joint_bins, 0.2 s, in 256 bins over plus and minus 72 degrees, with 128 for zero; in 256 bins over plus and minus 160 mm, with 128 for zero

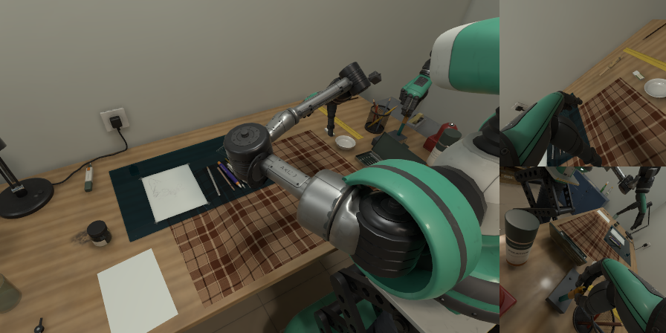R joints -65 125 36 42 159 -95 -128, 481 -497 141, 0 2 -100, -18 98 2, 9, tips 15 35 124, 24 58 125, 6 60 125, -10 43 56, -22 42 51. L joints 90 19 -77 106 48 -97 79, 495 -43 227, 0 0 -100, -100 0 0, 96, tips 15 12 123, 21 -106 124, 4 -106 125, -13 -107 122, -28 -104 102. Torso joints 223. Base. Camera -58 508 738, 64 -35 -68, -47 -88 1

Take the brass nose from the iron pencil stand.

127 128 128 128 128 128 128 0 128 128 128 128 128 128 128 128 128 128 128 128 128 128 128 128 128 128 128 128 128 128 255 128 128 128 128 128 128 128 128 128 128 128 128 128 128 128 128 128 128 128
